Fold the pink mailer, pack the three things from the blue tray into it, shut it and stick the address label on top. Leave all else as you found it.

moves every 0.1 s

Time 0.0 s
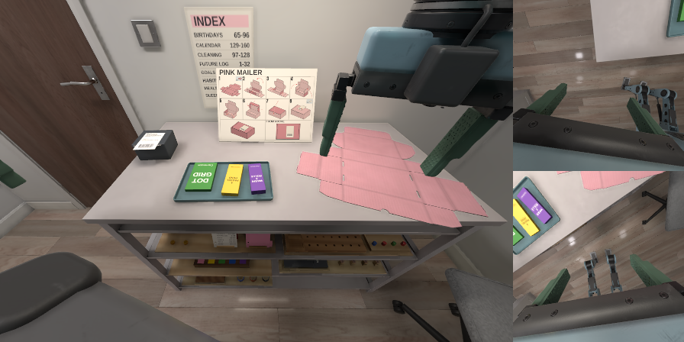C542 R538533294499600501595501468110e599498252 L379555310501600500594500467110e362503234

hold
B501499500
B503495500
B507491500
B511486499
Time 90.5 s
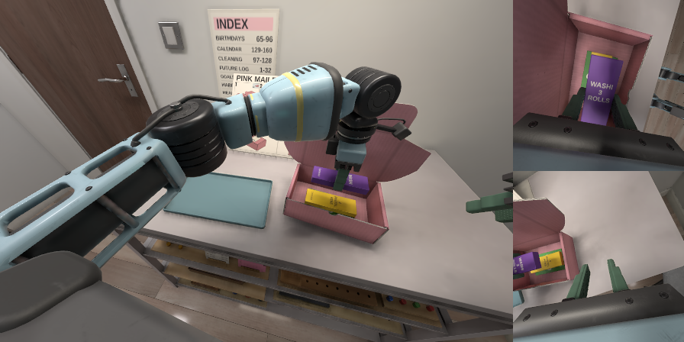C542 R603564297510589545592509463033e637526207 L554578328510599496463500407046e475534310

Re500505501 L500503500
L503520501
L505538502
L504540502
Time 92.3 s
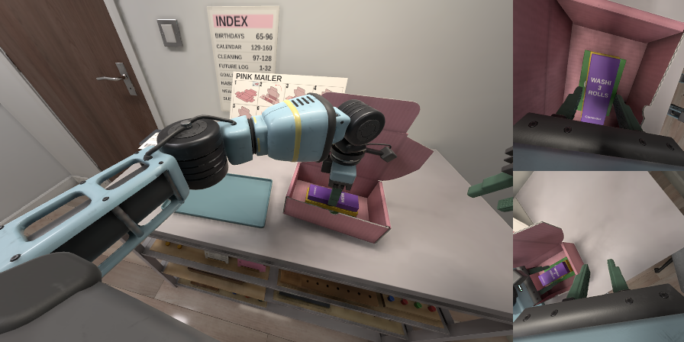C542 R603559300508593536580516442033e634522215 L555592328510599496463500407057e475540311

R500485516491531515500e488485527 L474439507498500494500
R499486516492531515500e488486524 L464445511495500488497
R499486517492531515500 L456453517492500483500
R499488517491530516500 L452458519490501479497
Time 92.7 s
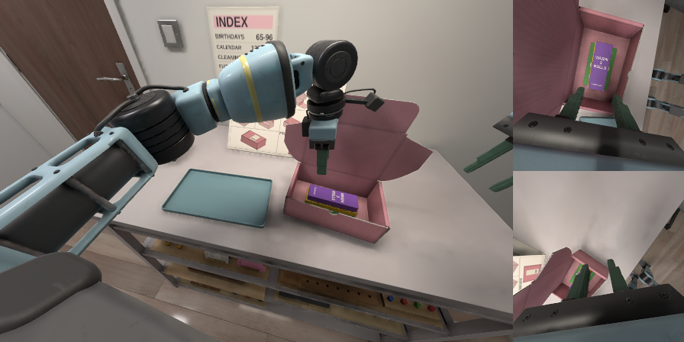C542 R603553307498598522540521411033e629517226 L543568332522597492463501407051e455533318

R500489517492530516500 L451462523489501476500e432510510
R499491518492530515500 L454465528490500477497
R497493527492529514500 L467480540494500486500
R495496539493526513500 L482495552498500495497
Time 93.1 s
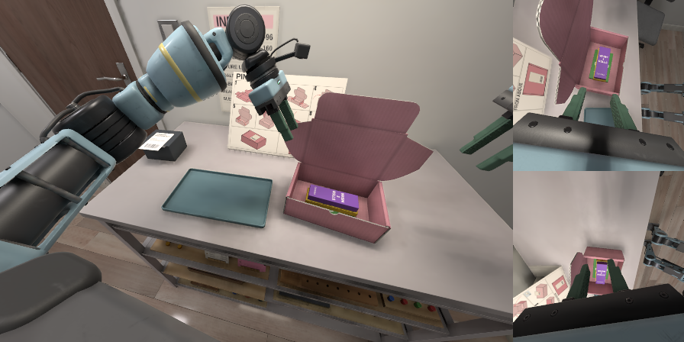C542 R602548317481597513488510401033e624516237 L522551346553582480463501407045e434537320

R494502544494521511500 L493505552
R494505541496517508500 L497508544500500501497
R496504525498510504500 L499506525500500501500
L500502508500500501497
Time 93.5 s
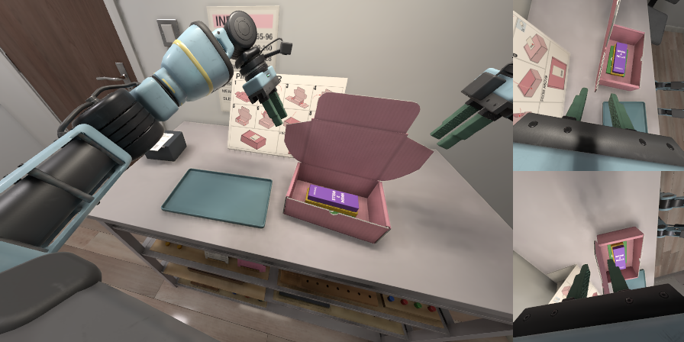C542 R599549332471595511463500407033e612517252 L519553364554581478463500407039e444534319

R501500500501500500500
L502500500501500500497
hold
hold
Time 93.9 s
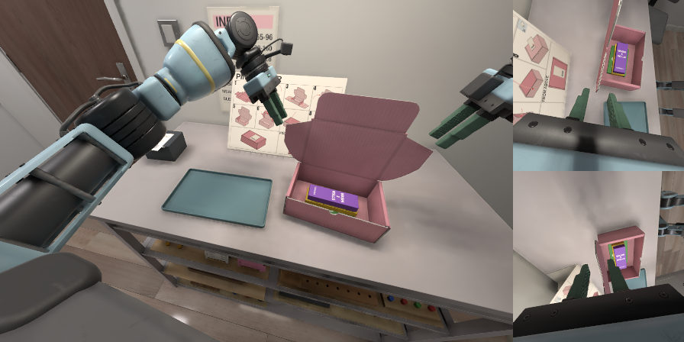C542 R599549333471595512463500407033e612517252 L519553364554582479463501407033e444534319

hold
hold
R501499500
hold
hold
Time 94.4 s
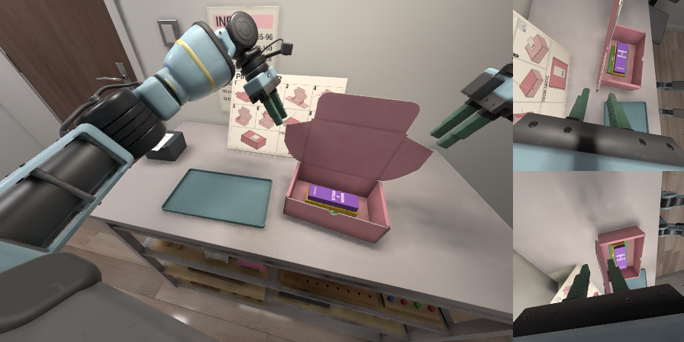C542 R600549333471595512463500407033e612517252 L519554364554582479463501407033e444534319

hold
R495514502500499500500 L509512497500502500500
R491526504e504509499 L517522494500503500500
R492528504500499500500e504508499 L518524495
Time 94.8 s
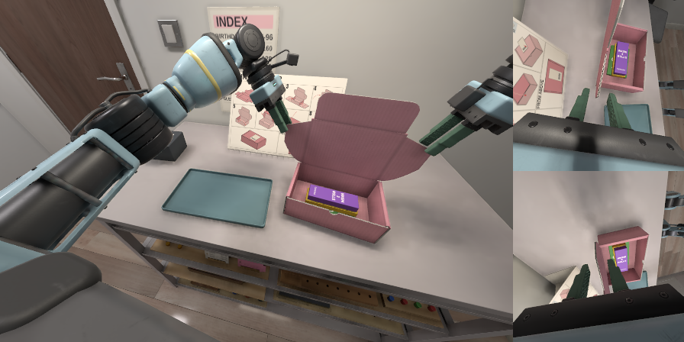C542 R597556334471595512464500407033e613519252 L524560363553582478460501408033e446536319

R494519503 L512516496501501500500
R496509501 L505508497
L501502499
hold
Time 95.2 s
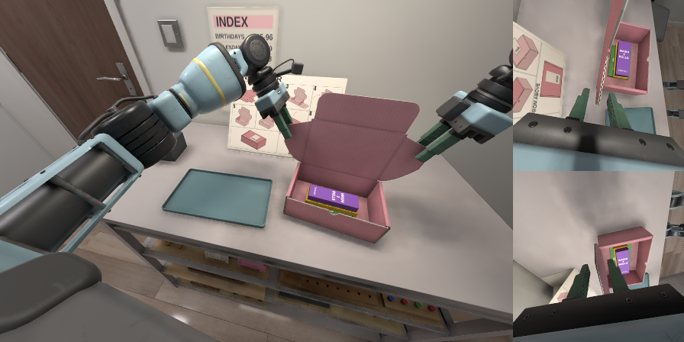C542 R596559334471595512464501407033e614521252 L526563362553582478460501408033e448539319

R500500500500500500493 L500500500500500500493
hold
L500500500500500500493
R500500500500500500493 L500500500500500500493
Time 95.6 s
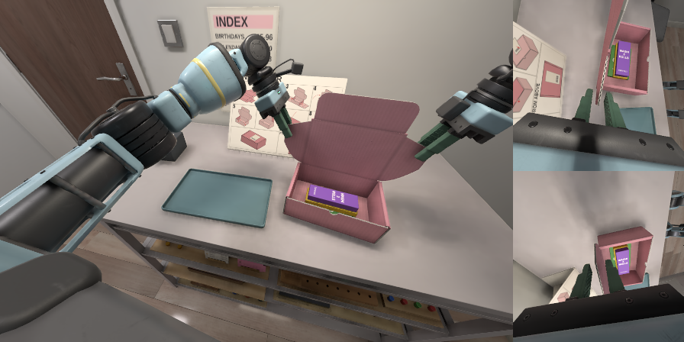C542 R596559334471595512464501407019e614521252 L526563362553582478460501408019e448539319

L500500500500500500493
R501500500500500500493 L500500500500500500493
L500500500500500500494
R500500500500500500496 L500500500500500500496
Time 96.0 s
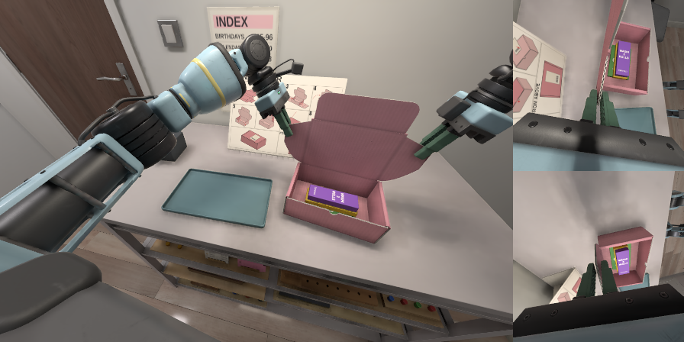C542 R596559334471595512464501407006e614521252 L526563362553582478460501408006e448539319

L500500500500500500497
R500500500500500500497
L500500500500500500497
hold
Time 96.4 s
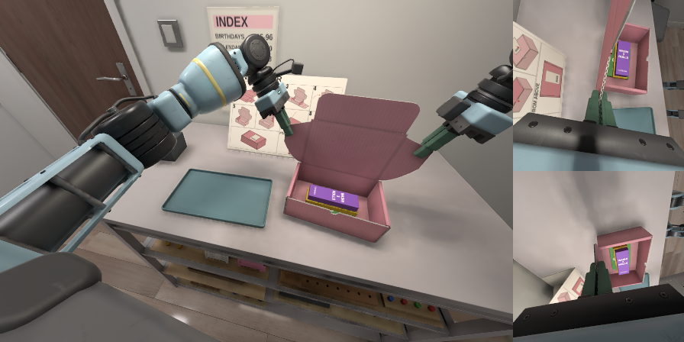C542 R596559334471595512464501407002e614521252 L526563362553582478460501408002e448539319

hold
R500500500500500500500 L500500500500500500504
hold
hold
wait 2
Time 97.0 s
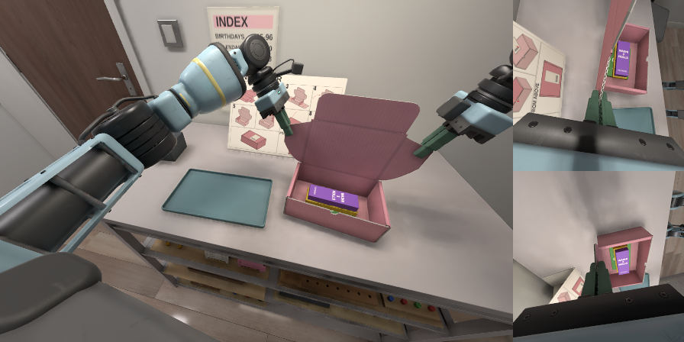C542 R596559334471595512464501407002e614521252 L526563362553582478460501408002e448539319

R499500497500507500500 L499500498501493499500
R498500495500515500500 L498500494501484499500e468508503
R495501492500523500500 L498501489501476499500e461507503
R494501491500528500500 L498501486500471499500e460506500
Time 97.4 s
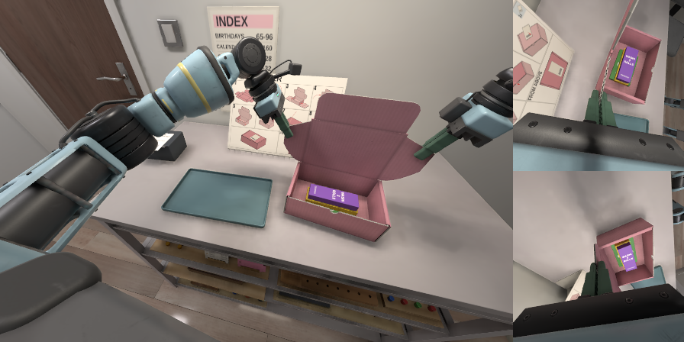C542 R595559332475595520442502418002e618520247 L525562359557582493486501401002e437541320

R492501491499532501500 L500500484500468498500e467503499
R491500492499535501500 L502500483501466498500e474498498
R489500493499536500500 L504500483501465498500e487493499
R488500494499536500500 L506499484501465499500e497490499
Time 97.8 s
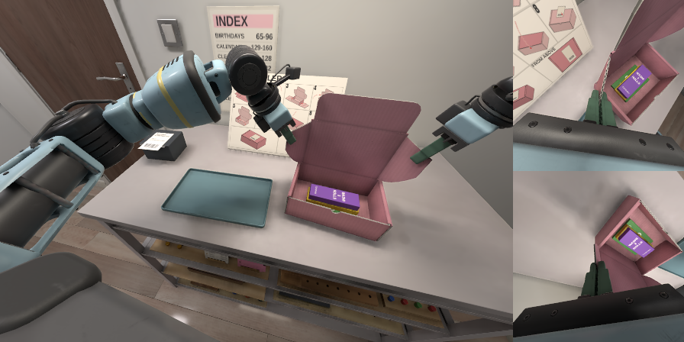C542 R591559329487594531410502457002e622515239 L526563352554582521536501407002e426540319

R487500495498537501500 L509499485501464499500e512488501
R487500497498537501500 L512499486501463498500e521485501
R486501498499537500500 L513500487501464498500
R486500500500536500500 L514498489502465498500
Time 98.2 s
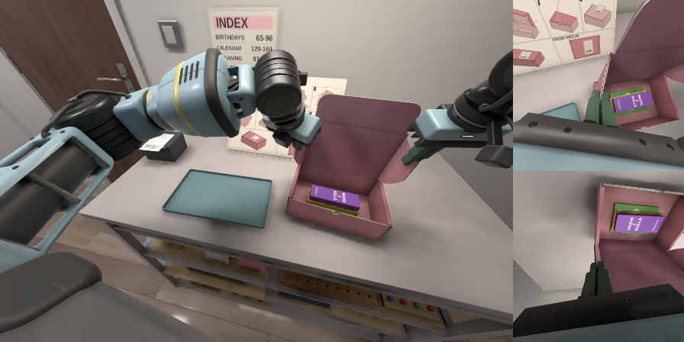C542 R586560328504594534401500511002e619509240 L530564346535582546579500439002e433535320

R486504499502531500500e487493511 L513501489504469497500
R487503498505526499500e492498508 L512501489508474496500
R489505493510519497500e499500501 L507504487512482494500
R490508489514511495500e507506495 L503506486517490492500
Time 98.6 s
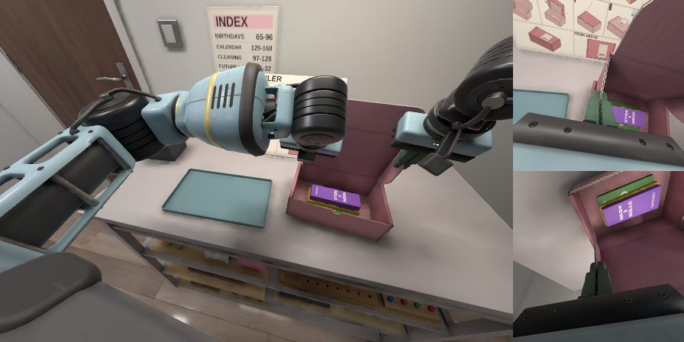C542 R581561325519589541410498544002e616507241 L533565341521574564595499470002e446534319

R491512486517505493500e511510492 L499511485520496491500
R491514485519501491500 L498514486522499491500
R493515486519498490500 L497515487523503493500e498511501
R495515487517495489500 L496515489522506495500e496509501
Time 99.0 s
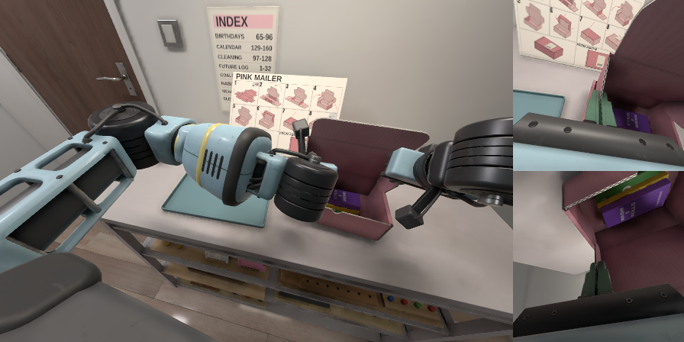C542 R578567319529570565411495545002e621510237 L531571336527549583596496471002e446538320

R497513490512492489500 L496512491519508497500
R498510493508492490516 L496510494515509500500
R499507496504494493500 L498505497510507501500
L500502499
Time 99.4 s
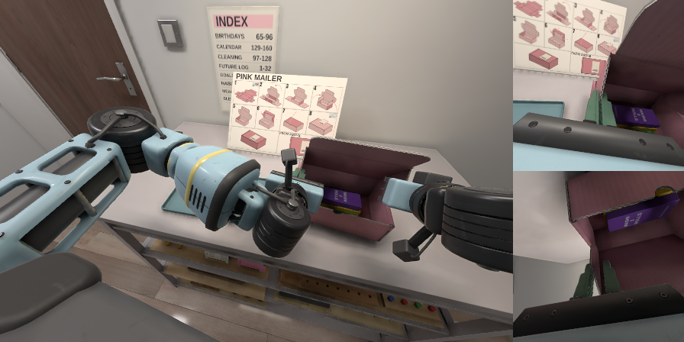C542 R578570316529558576407500536018e624515235 L529575334536533587592501462002e442541320

hold
hold
R499500499
R498500497
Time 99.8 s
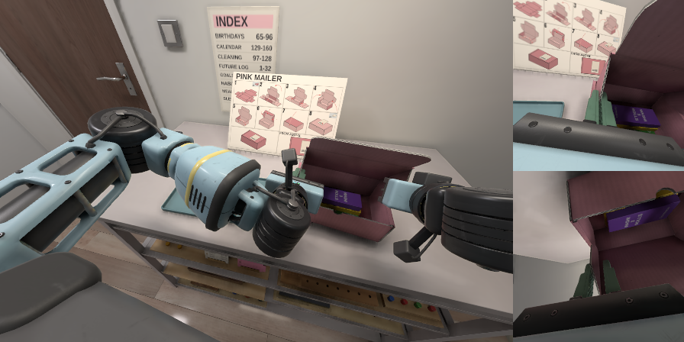C542 R578570316530559575407501536018e624515235 L529575334536533587592501462002e442541320

R496500490496500501500
R492500481491500503500e504502495
R489500474487500505500
R489500470484500507500
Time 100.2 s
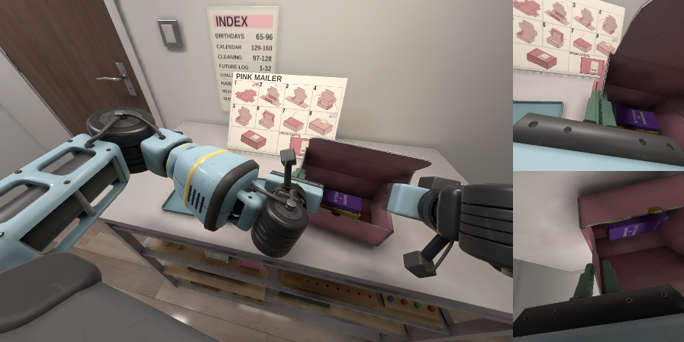C542 R574570307526570566407501536018e625515234 L529575333537533587592500461002e442541320

R509498469483500507500e514503474
R538496469483500507540e526516452
R555492473483498506540e527521444
R554486480483495505540e519521455
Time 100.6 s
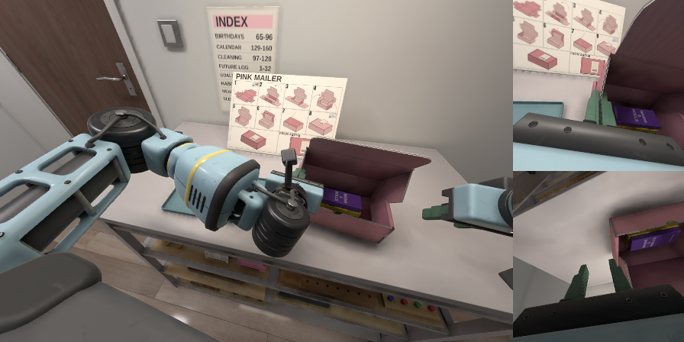C542 R590567295518586547406501534045e633519217 L529575334536533587592501461002e442541320

R536482493485485500534
R515480506488473495500
R501477516490467491500
R495474521491465490500
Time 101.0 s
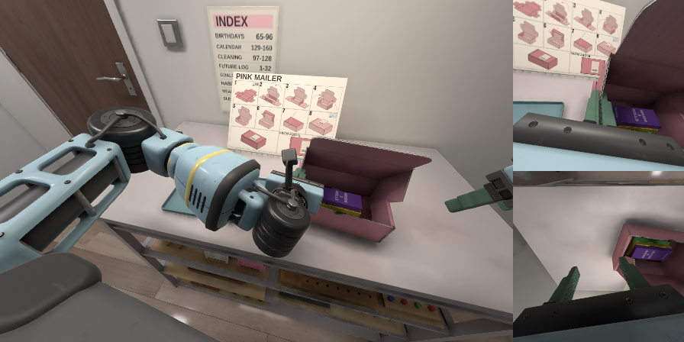C542 R596558298509593536401512495072e634520214 L529575334536534587592501461002e442541320

R493472524491465491500
R493472524491465491500e484481530
R493473524491464491500e482482530
R492474524491464491500e479483532
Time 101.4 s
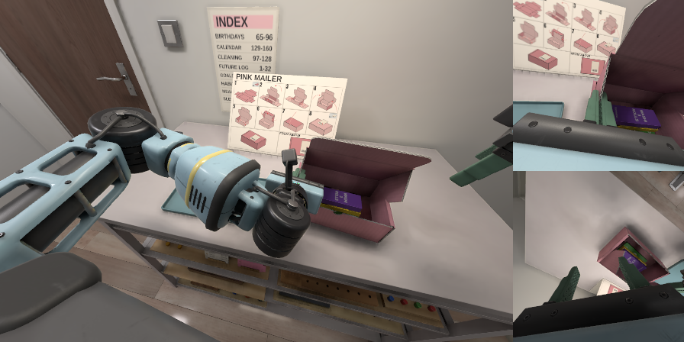C542 R593546308505596527420520444072e628513227 L529575334536533587592501462002e442541320

R485477525491467492500
R476478528493471493500
R463484532494476494500
R451490535496482495500
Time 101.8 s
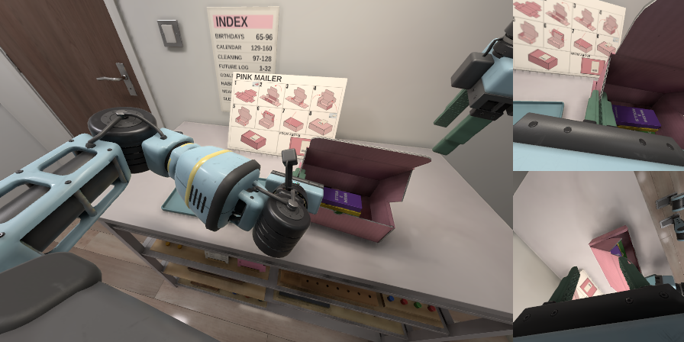C542 R580538321505598518450518415072e615507243 L529575334536533587592501462002e442541320

R446495533497487496500
R448498529498489497500e454492534
R460505517499492498500
R473512505
